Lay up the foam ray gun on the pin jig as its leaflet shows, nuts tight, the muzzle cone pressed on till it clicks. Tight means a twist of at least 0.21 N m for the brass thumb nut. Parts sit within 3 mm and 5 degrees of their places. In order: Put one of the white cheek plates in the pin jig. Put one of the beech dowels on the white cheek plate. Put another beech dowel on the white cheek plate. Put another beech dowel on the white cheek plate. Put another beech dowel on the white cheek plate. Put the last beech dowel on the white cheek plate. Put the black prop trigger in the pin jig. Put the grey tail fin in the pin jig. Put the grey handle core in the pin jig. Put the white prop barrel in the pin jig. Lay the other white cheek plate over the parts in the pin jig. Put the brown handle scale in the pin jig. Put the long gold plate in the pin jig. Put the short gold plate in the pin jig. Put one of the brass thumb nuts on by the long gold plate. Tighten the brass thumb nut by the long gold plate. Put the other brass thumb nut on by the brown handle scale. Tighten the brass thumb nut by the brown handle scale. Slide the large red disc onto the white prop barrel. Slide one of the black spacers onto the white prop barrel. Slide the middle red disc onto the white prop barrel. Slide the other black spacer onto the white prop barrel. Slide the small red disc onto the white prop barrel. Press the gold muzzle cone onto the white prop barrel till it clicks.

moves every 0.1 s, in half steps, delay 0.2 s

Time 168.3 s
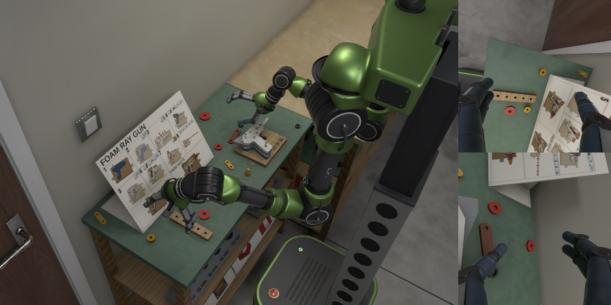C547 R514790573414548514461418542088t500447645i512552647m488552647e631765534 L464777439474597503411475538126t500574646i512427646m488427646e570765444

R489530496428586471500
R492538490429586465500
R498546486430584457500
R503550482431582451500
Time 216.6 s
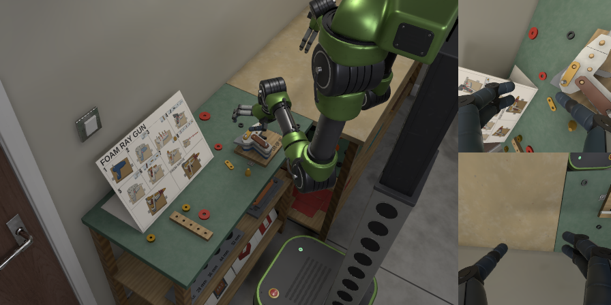C547 R588747633486597521453513413086t500448645i512552647m488551646e626735539 L521783545438570534570570483052t500536635i512467634m488467634e568735444

L481544468458602533500t500496499i500502499m500503499
L481546468452602528500t500496499i500504499m500504499
L481546468449600526500t500498499i500502499m500502499
L479546470444600521500t500496498i500504499m500503499
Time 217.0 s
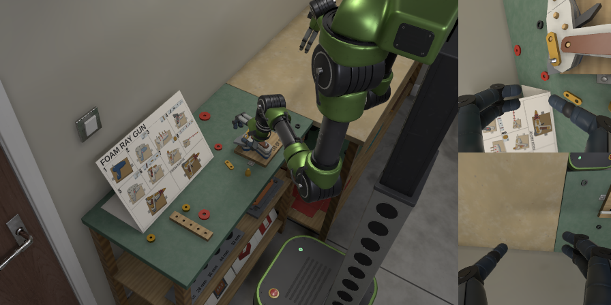C547 R588747633486597521453513413086t500448645i512552647m488551646e626735539 L517791540450568554528571436037t500528630i512474631m488473631e569735440

L479546470440598518500t500499500i500501500m500501500
L479550472435596513500t500498500i500502500m500502500
L479552470432592506500t500500501i500500501m500500501
L478554474429590502500t500498499i500502499m500502499
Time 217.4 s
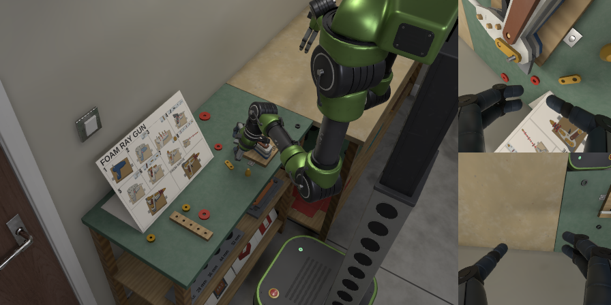C547 R588747633486597522453513413086t500448645i512552647m488551646e626735539 L514799535474581552474546415031t500525629i512477630m488476630e568735444

L480552476425586497500t500500501i500499500m500501500
L485546483430576494500i500499500
L490536488439564491500i500499501m500500501
L495522493459540493500
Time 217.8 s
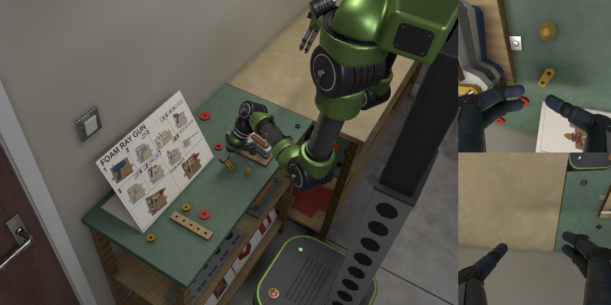C547 R588747633486597522453513413086t500448645i512552647m488551646e626735539 L511809530494597522430512429029t500524629i512477630m488477630e562734456

L499510496478520496500
hold
hold
hold
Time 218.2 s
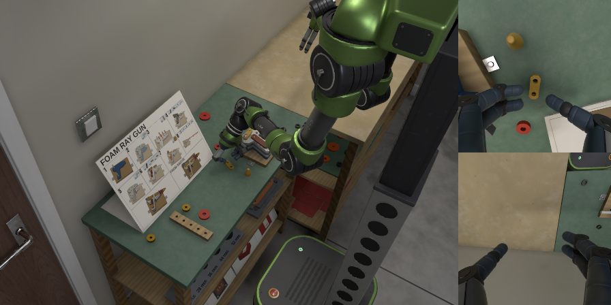C547 R588747633486597521453513413086t500448645i512552647m488551646e626735539 L510813529500600500416500446030t500524630i512477631m488477631e559733463

hold
L502516498
L503532496502498500500
L505538497
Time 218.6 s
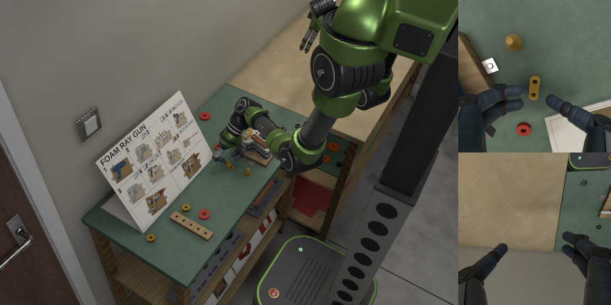C547 R588747633486597521453513413086t500448645i512552647m488551646e626735539 L510813529500600499416500446030t500524630i512477631m488477631e559733464

L502530498
L502518498
hold
hold
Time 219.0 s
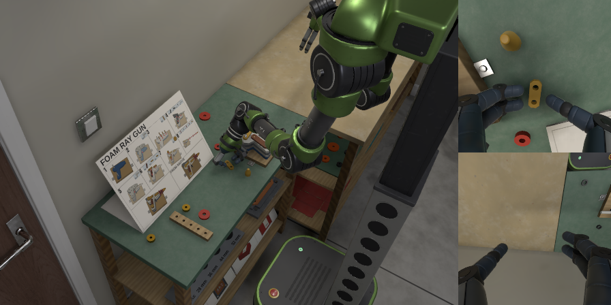C547 R588747633486597521453513413086t500448645i512552647m488551646e626735539 L510819529500600500416500445030t500524630i512477631m488477631e558732465

hold
Lt500495500i500505500m500505500
hold
Lt500495500i500505500m500505500
Lt500495500i500505500m500505500
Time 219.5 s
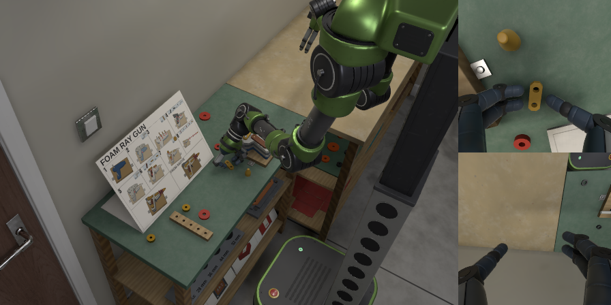C547 R588747633486597521453513413086t500448645i512552647m488551646e626735539 L510820529500600500416500445026t500522630i512479631m488479631e558732465

Lt500495500i500505500m500505500
Lt500495500i500505500m500505500
Lt500495500i500505500m500505500
Lt500499500i500505500m500505500
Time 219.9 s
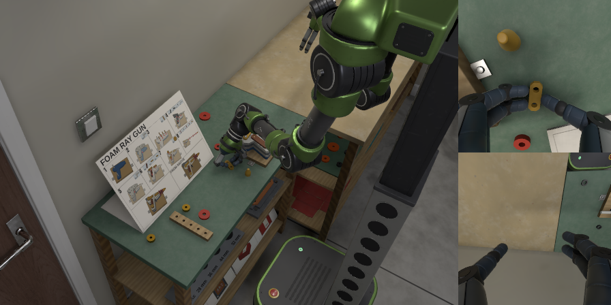C547 R588747633486597521453513413086t500448645i512552647m488551646e626735539 L510820529500600500416500445014t500516630i512485631m488485631e558732465

Lt500498499i500501499m500501499
Lt500497498i500501498m500502498
L501500496
L500494498t500497499i500503499m500503499
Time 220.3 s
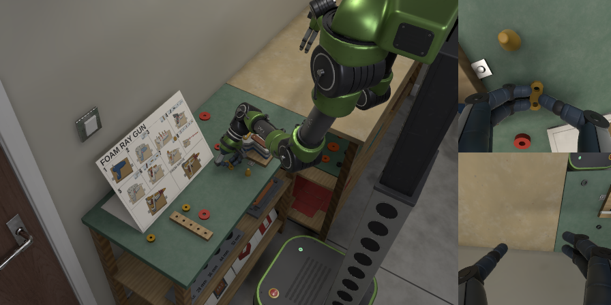C547 R588747633486597521453513413086t500448645i512552647m488551646e626735539 L510820529500600500416500445009t500513629i512488631m488488631e558732465

L500484498
L500472498
L500466498i500502499
L500474498
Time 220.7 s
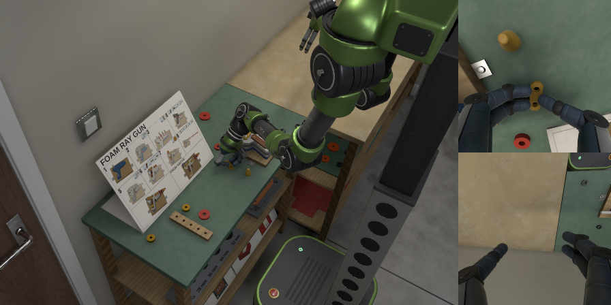C547 R587747633486597521453513413086t500448645i512552647m488551646e626735539 L510818529500600500416500445008t500513630i512488631m488488631e559733464

hold
L500494498
hold
hold
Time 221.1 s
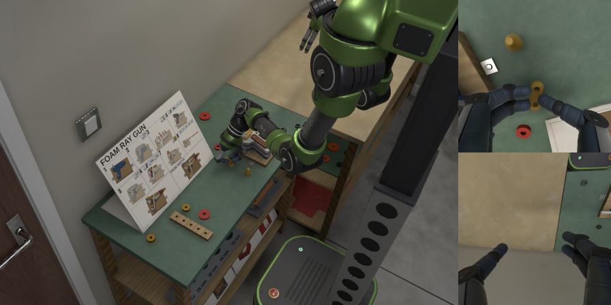C547 R588747633486597521453513413086t500448645i512552647m488551646e626735539 L510815529500600500416500445008t500513630i512488631m488488631e559733463

hold
L507474507500512500500
L512448522500526502500
L523424545500546502500
L535412565499560504500
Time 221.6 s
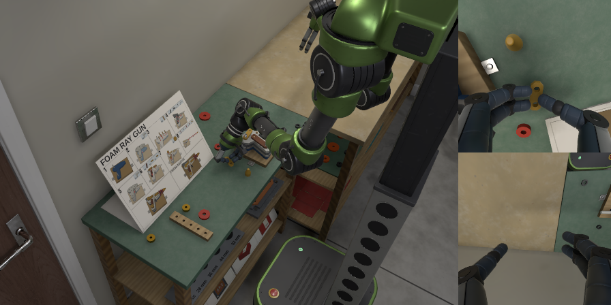C547 R588747633486597521453513413086t500448645i512552647m488551646e626735539 L511812530500600500414500448008t500513630i512488631m488488631e560733462

L549412580499574504500
L562422588499582506500
L573448594501586506500
L583472596501586504500
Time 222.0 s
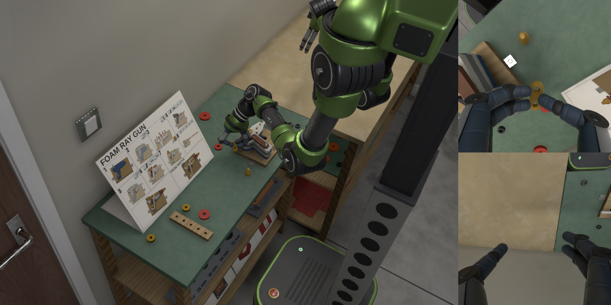C547 R588747633486597521453513413086t500448645i512552647m488551646e626735539 L517798541498600500402498482008t500513630i512488631m488488631e562733463

L585502592501580504500
L581522585500570502500
L565536568502556502500
L550538551502544502500
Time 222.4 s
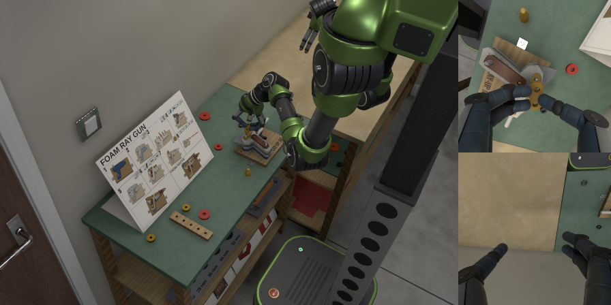C547 R588747633486597521453513413086t500448645i512552647m488551646e626735539 L530794558495600501405495531008t500513630i512488631m488488631e564732467

L530528528502526500500
Lt500496498i500501500
hold
hold
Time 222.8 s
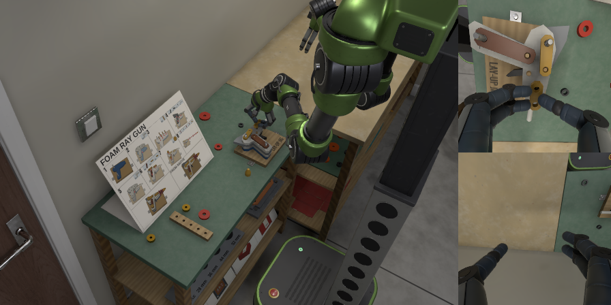C547 R588747633486597521453513413086t500448645i512552647m488551646e626735539 L538800566494600502415494553008t500513630i512488631m488488631e565731471

hold
L500500498
L500502498
L500506498500500498500
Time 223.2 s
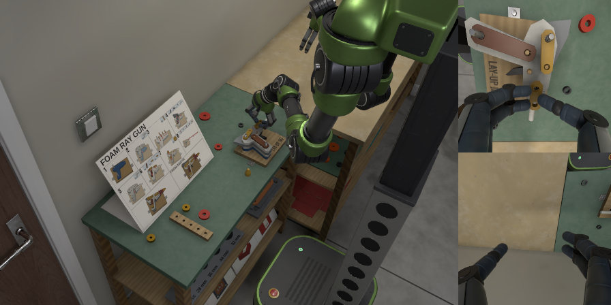C547 R588747633486597521453513413086t500448645i512552647m488551646e626735539 L538800566494600502416494553008t500513630i512488631m488488631e565731471

L500510498501500496500
L500512498
L500510498
L500504498500500500500
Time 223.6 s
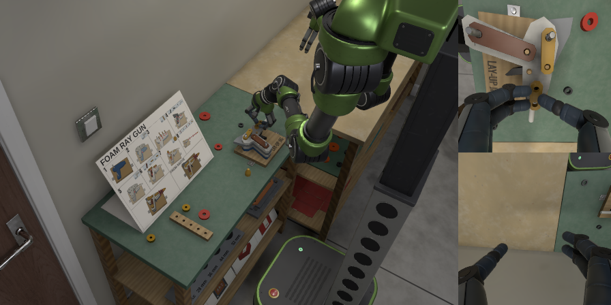C547 R588747633486597521453513413086t500448645i512552647m488551646e626735539 L538802567496600503416495553008t500513630i512488631m488488631e565731471

hold
hold
L501502496
L501504496
L499504496
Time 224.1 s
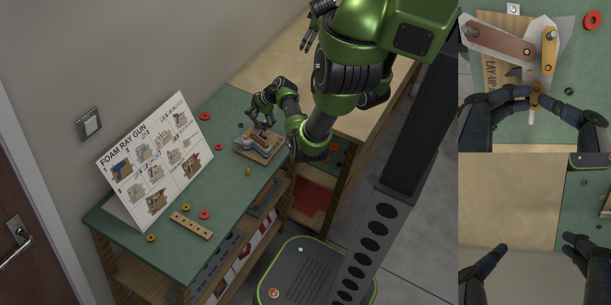C547 R588747633486597521453513413086t500448645i512552647m488551646e626735539 L538803567496600502416495553008t500513630i512488631m488488631e565731471

hold
hold
hold
hold
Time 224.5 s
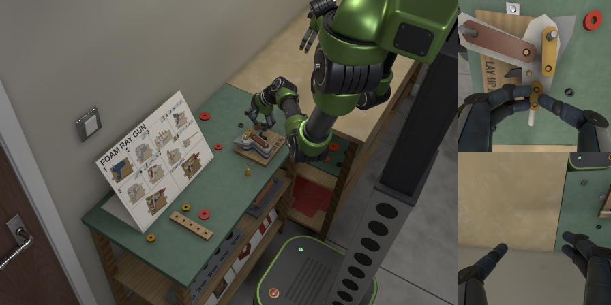C547 R588747633486597521453513413086t500448645i512552647m488551646e626735539 L538803566496600502416495553008t500513630i512488631m488488631e565731471

Lt500497498m500502499
Lt500499500i500501500m500501500
Lt500501500i500499500m500499500
Lt500503500i500498500m500498500
Lt500504500i500496500m500496500
L502500498t500505500i500495500m500495500
Lt500508500i500493500m500493500
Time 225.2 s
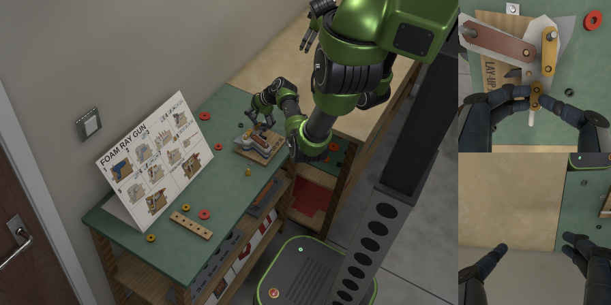C547 R588747633486597521453513413086t500448645i512552647m488551646e626735539 L538803566496600502416495553012t500515629i512486631m488486631e565731471

Lt500508500
L500498498t500504500m500497499
Li500499499
Lt500499500
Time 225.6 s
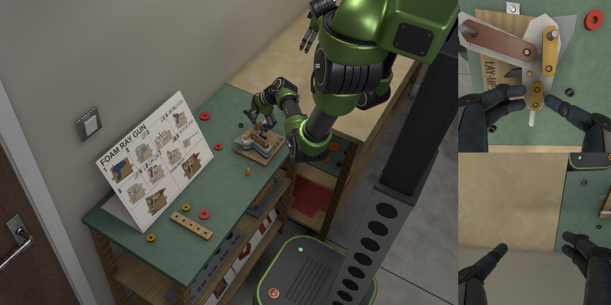C547 R588747633486597521453513413086t500448645i512552647m488551646e626735539 L538803566496600502416495553027t500523630i512479631m488480631e565731471

L500490498
L500480498
L501468496
L501464496
L501472496
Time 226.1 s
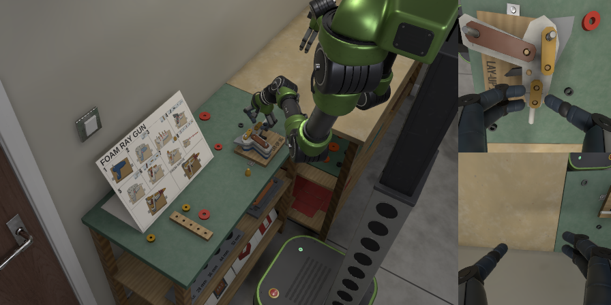C547 R588747633486597521453513413086t500448645i512552647m488551646e626735539 L538801567496600503416495553026t500522630i512479630m488479630e565731471

hold
hold
hold
Li500500501m500499501
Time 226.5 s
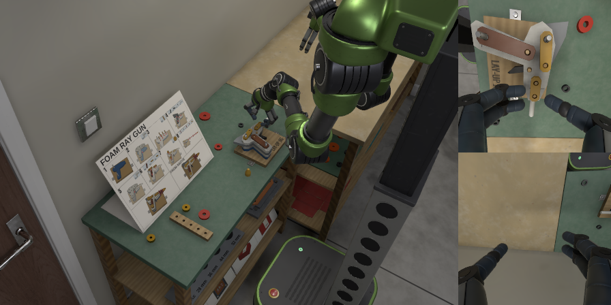C547 R588747633486597521453513413086t500448645i512552647m488551646e626735539 L538797566496600502416495553026t500522630i512479630m488479630e565731470

Lt500506506i500494506m500494506
Lt500523515i500478515m500477515
Lt500541516i500459516m500459516
Lt500541510i500456509m500456509
Li500470501m500470501
Lt500515498i500485498m500486498
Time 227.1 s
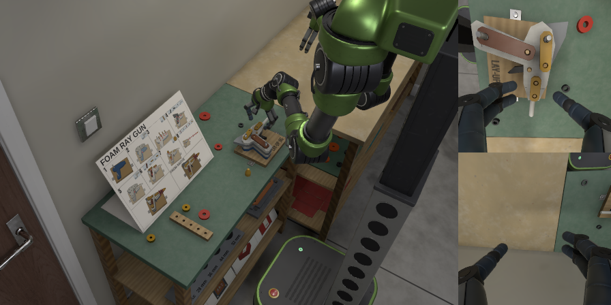C547 R588747633486597521453513413086t500448645i512552647m488551646e626735539 L538797566496600502416495553088t500554646i512448648m488448648e565731470

Li500495499
Lt500503499
L499496496t500497500i500504500m500504500
L490480486500496500500t500488500i500512500m500512500
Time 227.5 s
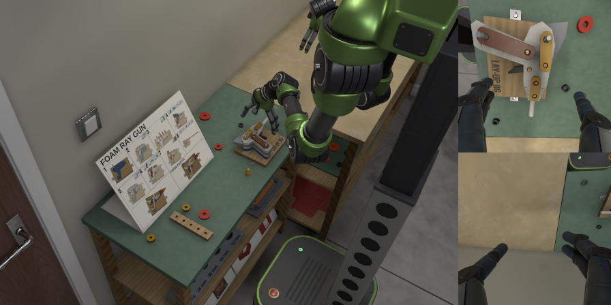C547 R588747633486597521453513413086t500448645i512552647m488551646e626735539 L538797566496600502416495553126t500575646i512426647m488427647e565731470

L479464470500494500500
L457460442500490500500t500490499i500510499m500510499
L436468416498488498500t500490499i500510499m500510499
L421482397498484498500t500489500i500511500m500511500
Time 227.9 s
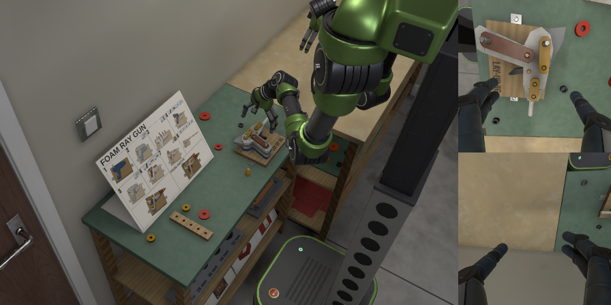C547 R588747633486597521453513413086t500448645i512552647m488551646e626735539 L536794564496600502414495551109t500564646i512438647m488438647e565732467

L414492389498484498500t500488500i500512500m500512500
L414502386500482500500t500488500i500512500m500512500
L416508386500482500500t500488500i500512500m500512500
L418516386498482500500t500488500i500512500m500512500
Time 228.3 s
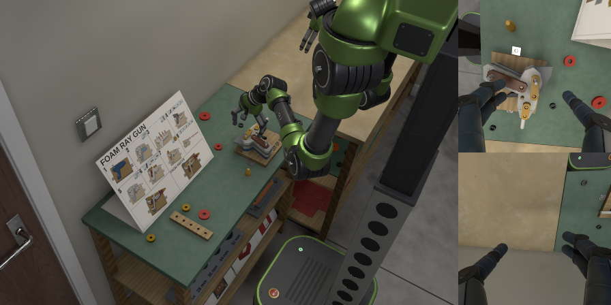C547 R588747633486597521453513413086t500448645i512552647m488551646e626735539 L523791547497600502410497544082t500550646i512451647m488452647e565735454

L418522386498480500500t500488500i500512500m500512500
L420528387498480500500t500488500i500512500m500512500
L423532385498480500500t500497500i500502500m500502500
L422532387500480500500t500495499i500504499m500504499
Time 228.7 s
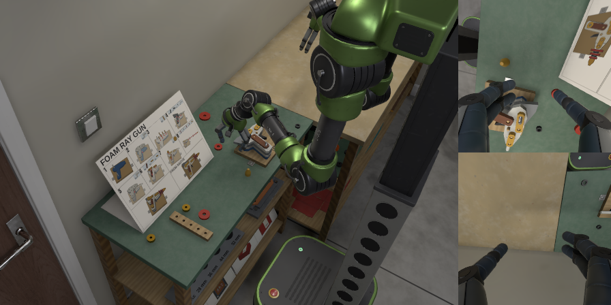C547 R588747633486597521453513413086t500448645i512552647m488551646e626735539 L508794528498600501406498533053t500535646i512465647m488466647e567735444

L422534387500480500500t500499500i500501500m500501500
L423534385500480500500t500495499i500504499m500504499
L423534385498482500500t500498500i500502500m500502500
L422532387498482500500t500498500
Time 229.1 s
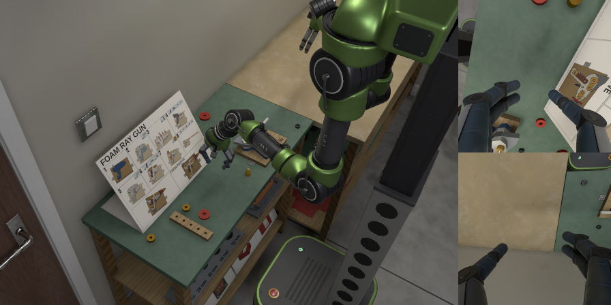C547 R588747633486597521453513413086t500448645i512552647m488551646e626735539 L495800508499600501402499522043t500530645i512470646m488470646e571735441

L424530389498484500500t500496499i500503500m500503500
L430526399498486502500t500499500i500500501m500500501
L438524412498488502500t500496500i500502500m500503500
L450522428498490502500t500502501i500501500m500500501
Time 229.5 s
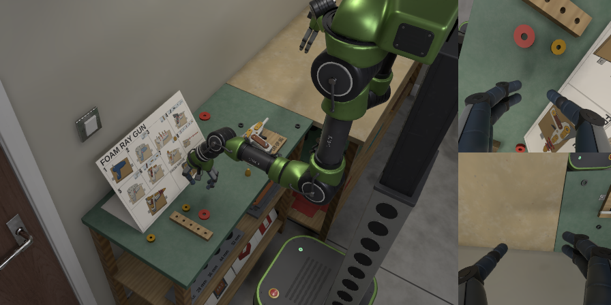C547 R588747633486597521453513413086t500448645i512552647m488551646e626735539 L481805489500600500401500512037t500527645i512472646m488473646e571735442

L461522444500490500500i500501500
L476516465m500499500
hold
hold
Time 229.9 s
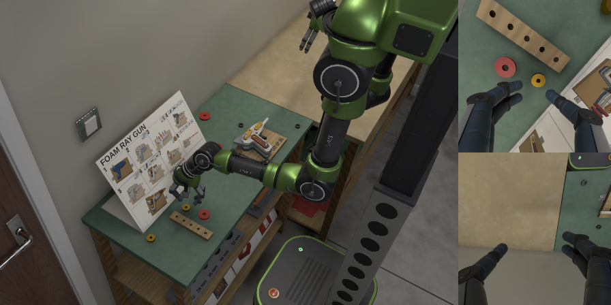C547 R587747633486597522453513413086t500448645i512552647m488551646e626735539 L473809477501600500400501506037t500528645i512473646m488473647e568735443

hold
hold
L502516498
L502532498500498502500
L502538498
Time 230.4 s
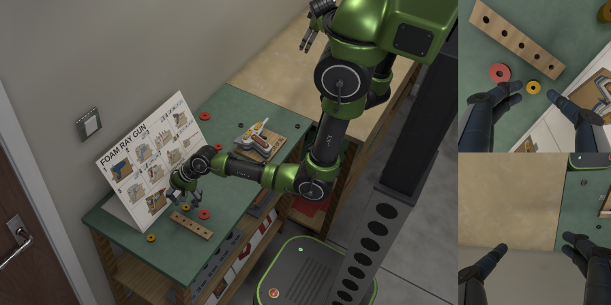C547 R588747633486597522453513413086t500448645i512552647m488551646e626735539 L472810476500600500400500505038t500528646i512473646m488473647e567735444

L502532500
L502518498500500500500
hold
hold
